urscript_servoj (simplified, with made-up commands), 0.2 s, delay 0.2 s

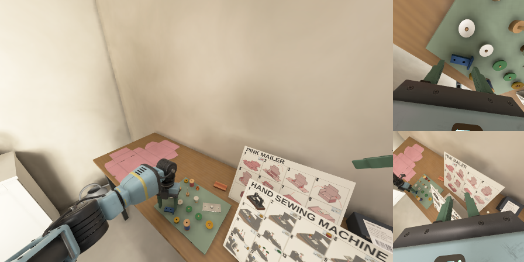R joints 133 96 -88 129 -86 78 22, 376 -408 1249, 66 17 -73, 24 -97 -1, 30. L joints 70 13 -65 54 -118 96 29, 523 148 847, -21 2 -98, -12 -99 0, 65. Torso joints 507. Base. Camera 119 2 1462, 89 2 -45, 2 -100 0
right: servoj([2.3135, 1.6718, -1.5408, 2.2463, -1.4979, 1.3557, 0.3801])
right: rq_move(186)
left: servoj([1.2140, 0.2279, -1.1309, 0.9432, -2.0580, 1.6771, 0.5073])
left: rq_move(104)
set_torso([0.507])
set_base([0.000, 0.000, 0.0000])

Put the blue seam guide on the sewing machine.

right: servoj([2.3131, 1.6712, -1.5407, 2.2423, -1.4950, 1.3589, 0.3764])
left: servoj([1.2144, 0.2159, -1.1360, 0.9216, -2.0612, 1.6664, 0.4923])
